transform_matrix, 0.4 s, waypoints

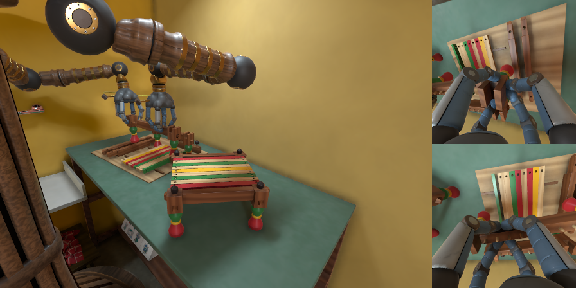R 553 -119 202, 1 0 -100, 94 33 1, 21, tips 0 -23 175, 17 -12 173, -5 18 174, -19 8 174. L 636 127 189, -15 -25 -96, -29 94 -20, 27, tips 0 17 172, 32 9 176, -10 -30 175, -10 6 169. Base. Camera -312 -667 517, 89 27 -37, 31 -95 3
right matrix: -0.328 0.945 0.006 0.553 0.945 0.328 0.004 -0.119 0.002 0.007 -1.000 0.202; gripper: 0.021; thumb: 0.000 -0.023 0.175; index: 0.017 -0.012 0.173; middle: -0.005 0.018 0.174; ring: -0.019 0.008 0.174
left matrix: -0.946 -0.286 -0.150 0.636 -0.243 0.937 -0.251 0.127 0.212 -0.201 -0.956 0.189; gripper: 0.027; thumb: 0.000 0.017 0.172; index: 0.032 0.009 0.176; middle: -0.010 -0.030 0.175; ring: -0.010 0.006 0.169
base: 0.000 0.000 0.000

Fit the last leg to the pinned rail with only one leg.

right matrix: -0.326 0.945 0.008 0.555 0.945 0.326 0.012 -0.110 0.008 0.012 -1.000 0.202; gripper: 0.005; thumb: 0.000 -0.002 0.162; index: -0.010 0.000 0.154; middle: 0.000 -0.010 0.154; ring: 0.010 0.000 0.154
left matrix: -0.954 -0.253 -0.162 0.634 -0.206 0.943 -0.260 0.115 0.219 -0.214 -0.952 0.189; gripper: 0.012; thumb: 0.000 0.003 0.163; index: -0.002 0.000 0.156; middle: 0.000 0.001 0.156; ring: 0.006 0.001 0.157
